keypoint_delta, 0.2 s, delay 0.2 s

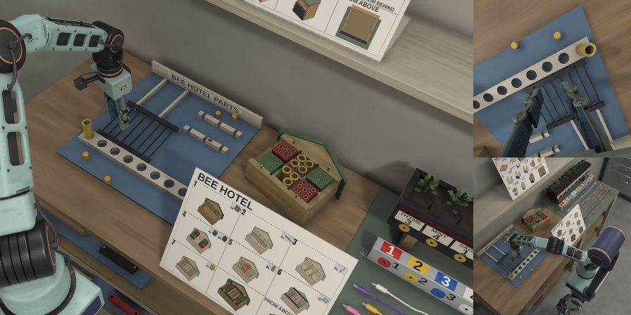R -234 1054 968, 2 100 2, -71 0 71, 38. Base. Camera 1201, 7 78 63, 100 -9 0

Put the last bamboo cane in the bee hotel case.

R411511529496501495496501495 B500500500
